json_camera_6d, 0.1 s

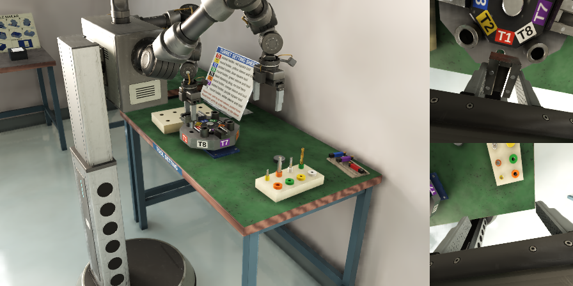R 178 -141 1482, 0 89 45, 54 38 -75, 110. L -106 -119 1878, 0 90 45, 51 38 -77, 45. Base. Camera 889, 0 -89 -45
{"right": {"position": [0.178, -0.141, 1.482], "rotation": [0.843, -0.241, 0.481, 0.538, 0.376, -0.754], "gripper": 0.110}, "left": {"position": [-0.106, -0.119, 1.878], "rotation": [0.861, -0.230, 0.454, 0.508, 0.382, -0.772], "gripper": 0.045}, "base": [0.000, 0.000, 0.000]}

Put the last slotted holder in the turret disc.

{"right": {"position": [0.178, -0.142, 1.483], "rotation": [0.843, -0.242, 0.480, 0.538, 0.376, -0.755], "gripper": 0.110}, "left": {"position": [-0.106, -0.115, 1.882], "rotation": [0.861, -0.231, 0.453, 0.508, 0.380, -0.773], "gripper": 0.035}, "base": [0.000, 0.000, 0.001]}
